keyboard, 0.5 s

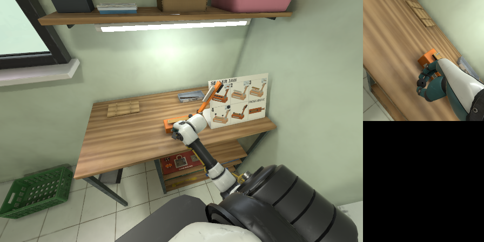R -4 610 447, 0 100 0, -60 0 80, 19, tips 15 30 124, 24 64 125, 6 64 125, -9 39 59, -21 39 53. Base. Head -34 45. Camera 1450, 1 73 68, 100 -2 0

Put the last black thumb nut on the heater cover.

> a17 r61 w24 q19 x15 thumb 0 1 -1 middle 0 -1 -1 ring -1 1 -2 little 0 1 -1
